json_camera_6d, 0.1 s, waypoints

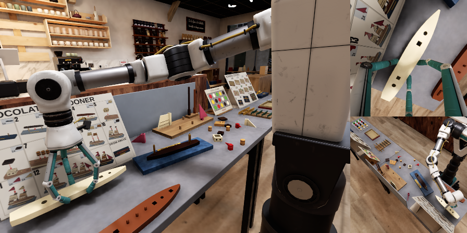R -277 210 494, 3 95 30, 68 20 -70, 54, tips 0 -39 199, 26 17 199, -26 17 199. Base. Camera 386, -3 -95 -30
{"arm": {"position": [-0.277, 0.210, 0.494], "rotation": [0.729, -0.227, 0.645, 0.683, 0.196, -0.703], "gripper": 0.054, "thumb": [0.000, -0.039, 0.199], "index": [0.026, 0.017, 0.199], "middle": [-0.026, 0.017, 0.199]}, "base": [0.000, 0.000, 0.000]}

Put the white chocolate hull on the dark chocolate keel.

{"arm": {"position": [-0.277, 0.209, 0.494], "rotation": [0.735, -0.226, 0.640, 0.678, 0.201, -0.707], "gripper": 0.040, "thumb": [0.000, -0.024, 0.197], "index": [0.024, 0.006, 0.197], "middle": [-0.024, 0.007, 0.197]}, "base": [0.000, -0.001, 0.000]}
